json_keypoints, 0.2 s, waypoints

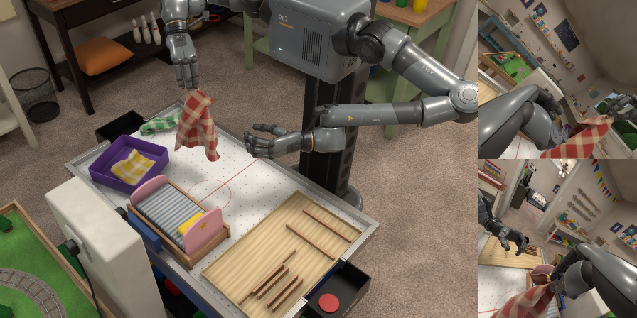R 507 -80 384, 10 17 -98, 56 81 20, 0, tips 16 37 125, 24 52 125, 6 53 127, -13 48 121. L 453 98 271, 19 -98 0, -98 -19 -1, 28, tips 17 -24 123, 26 -69 125, 6 -69 125, -15 -70 121. Base. Camera 1137 750 1070, -50 -52 -69, -70 72 -4
{"right": {"points": [494.7, -100.5, 502.1, 501.0, -87.9, 382.5, 512.2, -71.8, 386.4], "thumb": [15.5, 37.3, 124.6], "index": [23.9, 52.4, 125.0], "middle": [5.6, 53.4, 127.1], "ring": [-12.6, 47.7, 121.2]}, "left": {"points": [430.9, 215.9, 270.7, 429.7, 93.5, 270.7, 477.0, 102.5, 271.1], "thumb": [17.1, -24.4, 123.4], "index": [25.5, -68.9, 124.6], "middle": [5.6, -69.1, 124.6], "ring": [-14.6, -69.8, 121.1]}, "base": [0.0, 0.0, 0.000]}

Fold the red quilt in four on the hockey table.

{"right": {"points": [496.1, -99.0, 501.8, 504.8, -87.3, 382.2, 517.7, -72.4, 386.3], "thumb": [19.6, 66.0, 112.8], "index": [22.8, 38.2, 118.9], "middle": [5.6, 41.2, 121.0], "ring": [-13.2, 48.1, 121.2]}, "left": {"points": [436.5, 202.4, 281.4, 440.5, 80.1, 281.4, 487.5, 91.1, 281.7], "thumb": [17.2, -24.0, 123.4], "index": [25.8, -69.3, 124.7], "middle": [5.6, -69.0, 124.6], "ring": [-14.9, -69.7, 121.2]}, "base": [-0.1, 0.0, 0.001]}
